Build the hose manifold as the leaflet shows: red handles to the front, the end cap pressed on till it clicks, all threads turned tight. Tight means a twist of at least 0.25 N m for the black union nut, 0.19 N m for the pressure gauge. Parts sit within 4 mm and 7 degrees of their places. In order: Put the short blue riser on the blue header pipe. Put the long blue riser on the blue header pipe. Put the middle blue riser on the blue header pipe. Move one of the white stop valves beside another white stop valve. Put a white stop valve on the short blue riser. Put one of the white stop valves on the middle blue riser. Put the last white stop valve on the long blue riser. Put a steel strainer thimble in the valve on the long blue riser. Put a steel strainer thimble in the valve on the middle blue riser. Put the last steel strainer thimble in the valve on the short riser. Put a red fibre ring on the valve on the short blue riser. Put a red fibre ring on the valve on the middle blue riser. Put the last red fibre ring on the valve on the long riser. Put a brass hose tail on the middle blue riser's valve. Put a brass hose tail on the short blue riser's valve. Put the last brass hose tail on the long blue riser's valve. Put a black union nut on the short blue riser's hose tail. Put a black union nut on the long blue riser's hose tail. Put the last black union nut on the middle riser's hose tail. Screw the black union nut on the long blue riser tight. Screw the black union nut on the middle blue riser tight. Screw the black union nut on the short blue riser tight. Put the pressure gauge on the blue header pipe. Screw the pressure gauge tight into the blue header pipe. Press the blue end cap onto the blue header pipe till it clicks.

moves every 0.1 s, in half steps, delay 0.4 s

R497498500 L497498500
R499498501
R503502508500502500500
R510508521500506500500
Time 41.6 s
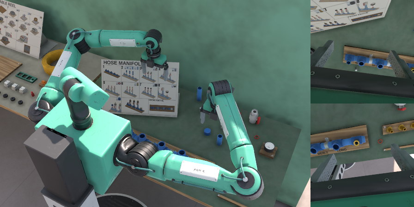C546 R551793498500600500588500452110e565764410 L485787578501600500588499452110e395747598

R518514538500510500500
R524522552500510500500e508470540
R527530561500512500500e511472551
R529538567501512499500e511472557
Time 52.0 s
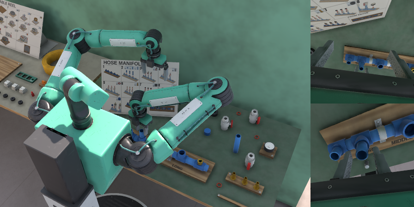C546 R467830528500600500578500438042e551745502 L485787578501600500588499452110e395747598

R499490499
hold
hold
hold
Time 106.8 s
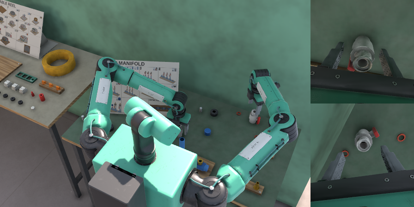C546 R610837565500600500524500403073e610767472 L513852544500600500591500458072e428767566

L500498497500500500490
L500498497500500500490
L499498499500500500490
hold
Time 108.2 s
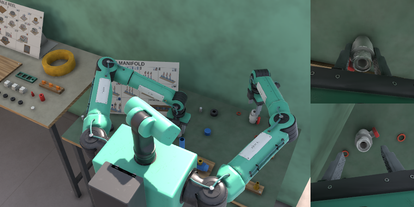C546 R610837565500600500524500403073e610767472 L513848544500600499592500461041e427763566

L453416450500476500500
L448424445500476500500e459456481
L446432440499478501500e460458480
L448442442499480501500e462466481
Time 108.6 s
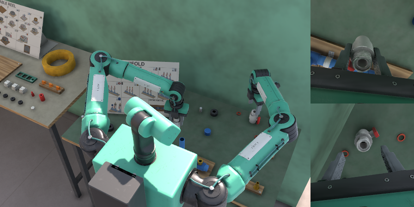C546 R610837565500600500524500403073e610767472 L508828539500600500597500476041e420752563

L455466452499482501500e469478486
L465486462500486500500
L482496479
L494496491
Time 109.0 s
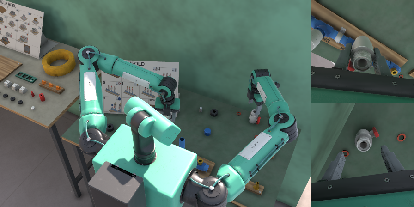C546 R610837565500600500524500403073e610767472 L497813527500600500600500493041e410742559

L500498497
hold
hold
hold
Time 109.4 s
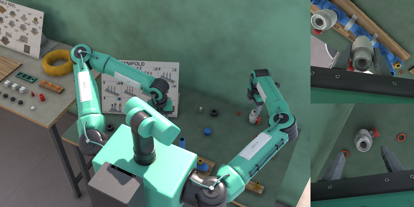C546 R610837565500600500524500403073e610767472 L491810521500600500600500501041e407741557

L500504483500498500500
L500510469
L500514469
L499518476
L500520486
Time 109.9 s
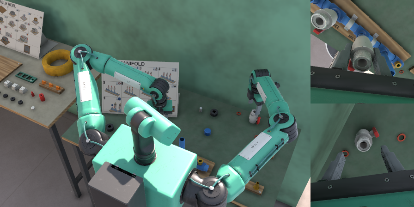C546 R610837565500600500524500403073e610767472 L491810519500600500600500502041e408740557

L499518493
L499516499
L499516499
L499518499e506506503
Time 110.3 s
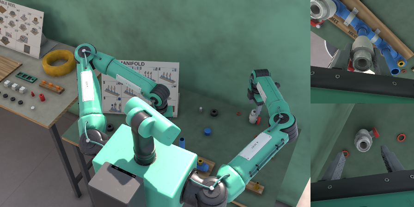C546 R610837565500600500524500403073e610767472 L491814515500600500600500502041e412741558

L499518499
L500516497
L500516497
L499510499
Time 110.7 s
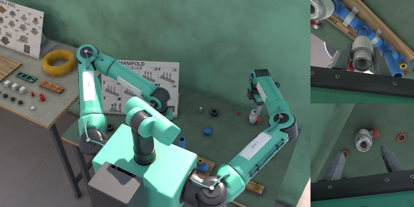C546 R610837565500600500524500403073e610767472 L491818515500600500600500502041e413743559

hold
hold
R507518496 L499502499500500500516
R513536493
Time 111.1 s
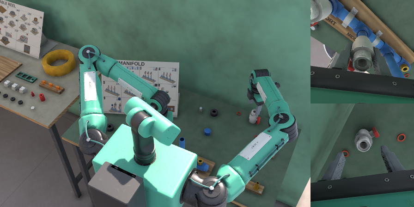C546 R610837565500600500524500403073e610767472 L491821515500600500600500502041e414744560

R510540493
R503530497 L500494497
R499516499 L499478496
L499460499
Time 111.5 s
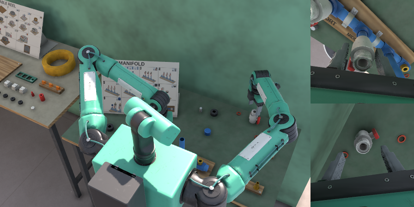C546 R612841564500600500524500403073e611769472 L491822515500600500600500502057e414744560

L499444499
L499438499e486472486
L500440500e486472486
L501450499
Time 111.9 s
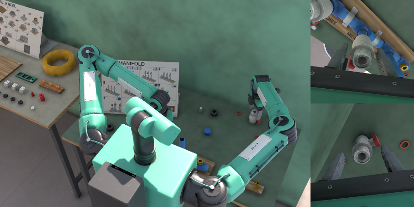C546 R612845564500600500524500403073e611771472 L491818515500600500600500502057e413742559

L500470497
hold
hold
R500498497500500500460 L499500499
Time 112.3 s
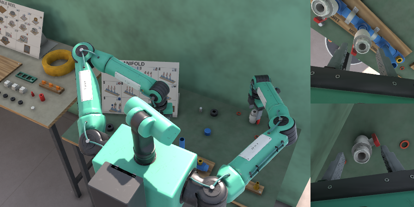C546 R612845564500600500524500403073e611771472 L491805514501600500600499502057e410737556

R500498497500500500460
R499498499500500500460
R497498497500500500460
R497498497500500500469
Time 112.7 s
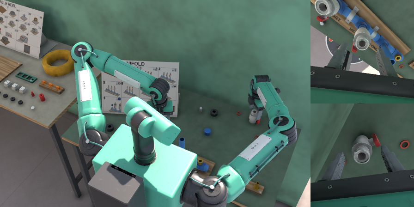C546 R612845564500600500524500403071e611771472 L491804514500600500600500502057e409736556

R500498497
hold
hold
L514496517500500500489
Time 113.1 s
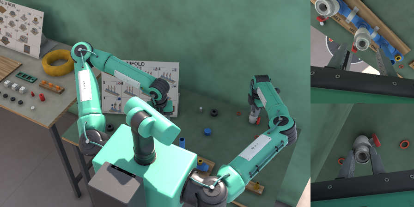C546 R612845564500600500524500403029e611771472 L491804514500600500600500502057e409736556

L530498538
L544514555e524518513
L551530565e532524516
R499498499 L554540571e537530517
R497494497 L555544572e540532517
R486476489501506499500 L555544572e544534516
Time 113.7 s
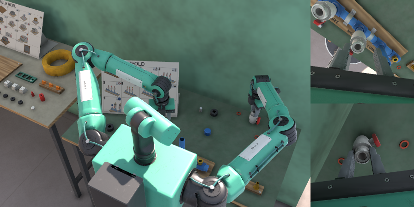C546 R612845564500600500524500403029e611772472 L496804520500600500600500502046e412738557

R473456479501514499500 L555544569e547534516
R449446463500520500500 L554544568e549534513
R432448449499524501500 L554546571e548536511
R422452442500526503500 L555546572e552538510
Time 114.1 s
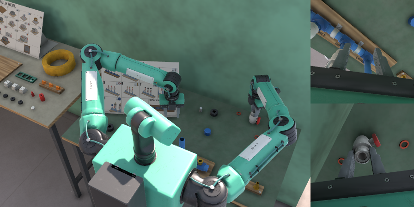C546 R612845564500600500523500403029e612770471 L508813536500600499600500502046e421745561

R421456443500528503500 L555544572e554538509
R420458442499528501500 L555544569e557538506
R418460440499528501500 L554544571e559540503
R417458439499528501500 L555546572e562544500
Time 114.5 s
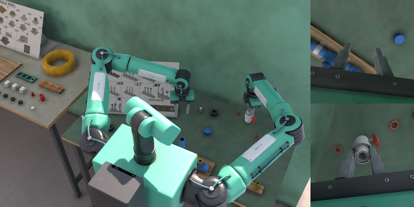C546 R600834555501600500508500400029e616761463 L520823552500600499600500502046e431752563

R415458440499528501500 L555548569e565546497
R417458442500528500500 L551548565
R418460440500528500500e490460490 L544546558
R417458439500528503500e487460493 L532544544
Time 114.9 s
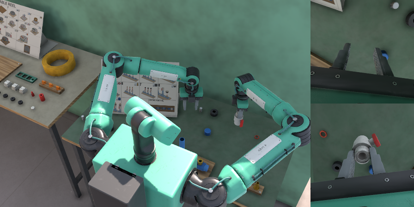C546 R583825543500600501487501401029e618752457 L532833567500600499600500502046e443760564

R417458442500528503500e486464497 L523538528
R417458442499528501500e482462501 L510522513
R417458442499528501500e476456501 L503506503
R415458440500526500500
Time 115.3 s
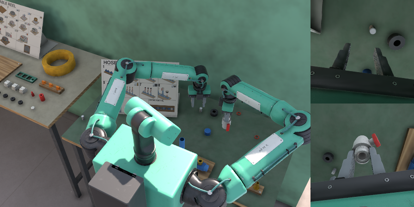C546 R566817530501600501466501406029e616743454 L542844581500600499600500502046e454769563

R415460440500526500500
R418460443499528501500
R420460445499528501500
R422460445499526501500e459452504
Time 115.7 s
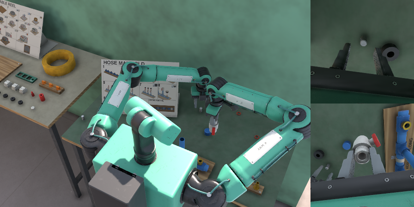C546 R548808518500600501447501415029e611733453 L545848584500600500600500502046e456771562

R425462447499524501500e458452503
R439470456500520500500e465462501
R452476466500516500500e472472503
R473486482e486486503
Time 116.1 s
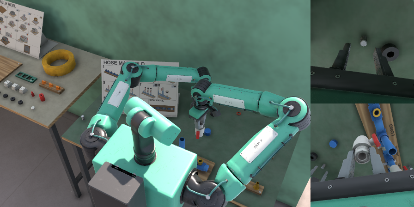C546 R531800505501600501431501427029e604723454 L545848584500600500600500502046e456771562

hold
hold
hold
R489504506
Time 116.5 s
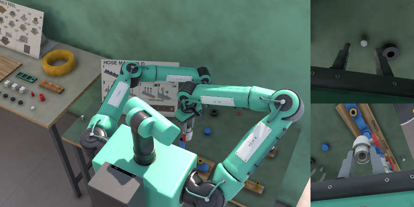C546 R519794497501600500422501438029e597716454 L544848584501600500600499502046e456771562

R479510515500496500500
R479516518
R484520513
R491520506
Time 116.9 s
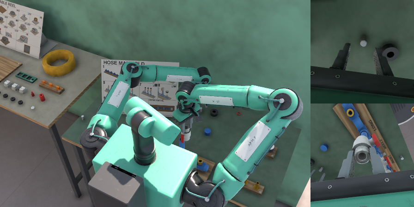C546 R519794497500600500422500438029e596716455 L545848584500600500600500502046e456771562

R497518500
R500518497
R500518497
R499516499
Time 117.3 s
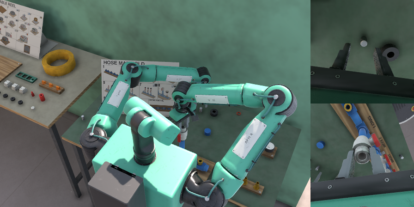C546 R515799501501600500423500436029e593717460 L545848584501600500600499502046e456771562

R499516499
R500518497
R500516497
R499508499
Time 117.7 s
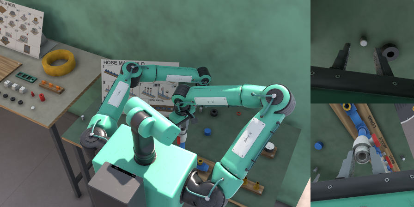C546 R515803501500600500423500436029e593719462 L545848584501600500600499502046e456771562

R497502497
hold
hold
R500500500501500501517 L501512504
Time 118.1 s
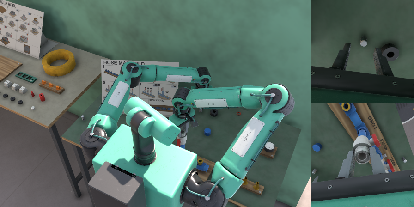C546 R515807501500600500423500436029e593720463 L545848584501600500600499502046e456771562

L503526508
R500500497500500500500 L503530506
R500496497 L501522501
R497480497e499492493 L499510499
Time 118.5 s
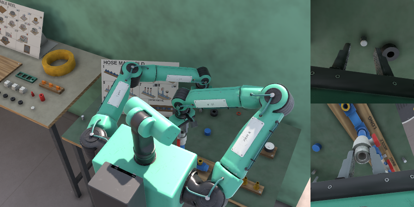C546 R515806501500600500423500436031e593720463 L545848584501600500600499502046e457772562

R499464499e500486486
R499454499
R499456499 L500498497
R500472497
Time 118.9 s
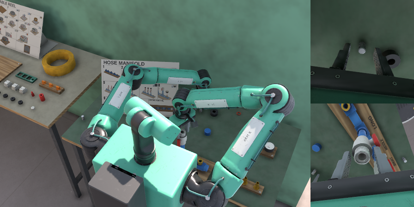C546 R515806501500600500423500436046e593719462 L545854585500600500600500502046e458775562

hold
R499498499
L499498499500500500460
L499498499500500500460
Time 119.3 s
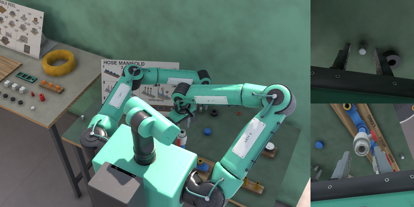C546 R515797501500600500423500436046e594717459 L545854585500600500600500502046e458775562

L499498499500500500464
hold
hold
hold
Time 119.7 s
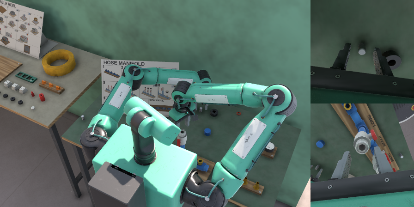C546 R515797501500600500423500436046e594717459 L545854586500600500600500502025e458775562

hold
R523502494
R547508490
R568524486
R581544485e561536459 L501492496
R585554483e562542458 L497470492
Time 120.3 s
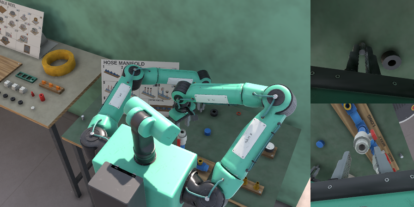C546 R515797501500600500423500436046e595717458 L545854586500600500600500502013e458775562

R582556483e558546459 L493442484
R581558485e557548458 L485422465
R578560485e551550458 L478418443
R574558486e545548461 L472422429
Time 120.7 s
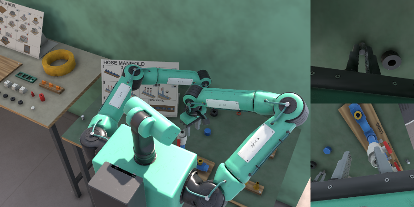C546 R531804498500600500423500436046e608724449 L545853585500600500600500502013e458774562

R567558487e538546465 L469430421
R550552490e526536477 L466436415
R530544493 L465440414
R513524496 L465440414
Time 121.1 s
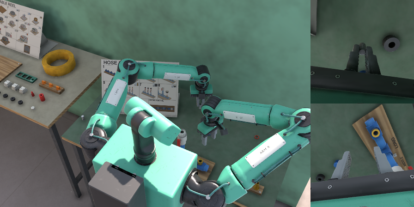C546 R549818495500600500423500436046e619735440 L542837576501600500600499502013e450762563

L465440411e477456491
R499498499 L465440411e480456489
L464440409e484458487
L465440411
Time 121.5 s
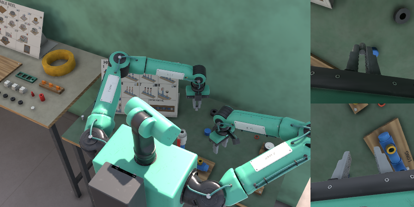C546 R558828493500600500423500436046e623741436 L535824558501600500600499502013e442752562

L466440412
L466442412
L466442412e494458480
L468442414e496456479
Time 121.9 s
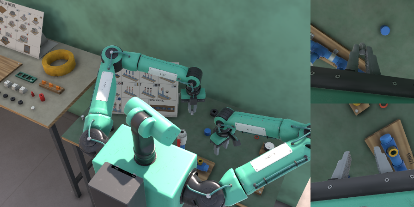C546 R559829493500600500423500436046e623741436 L528811539501600500600499502013e437742559

L471446419e499460479
L475456435
L480466449
L487480470
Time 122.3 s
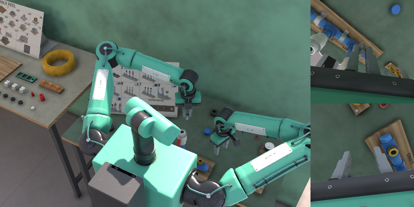C546 R559829493500600500423500436046e623741436 L520799520501600500600499502013e435733555

L494492489
hold
hold
L499504484
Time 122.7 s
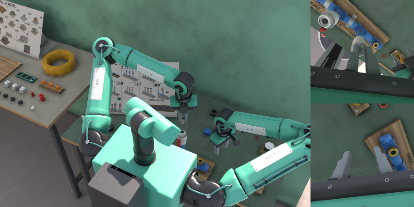C546 R559829493500600500423500436046e623741436 L516790507500600500600500502013e435727552

L499510473
L497516472
L497518477
L497518489
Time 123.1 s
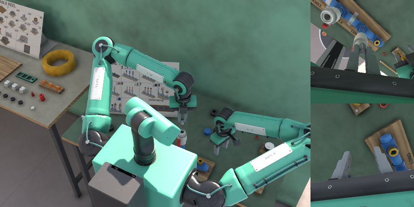C546 R559829493500600500423500436046e623741436 L516790507500600499600500502013e436727552

L497518494
L497522497e506506503
L499524499
L499526499
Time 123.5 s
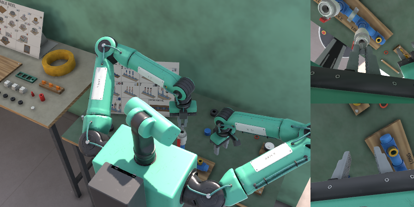C546 R559829493500600500423500436046e623741436 L516794501500600500600500502013e439728552

L496524499
L496514499
hold
hold
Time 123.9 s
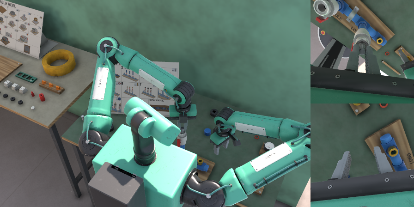C546 R559829493500600500423500436046e623741436 L516799501500600499600500502013e440729552

L499498499
R500498503 L499498499500500500512
R507498516
R517498531
R522500543
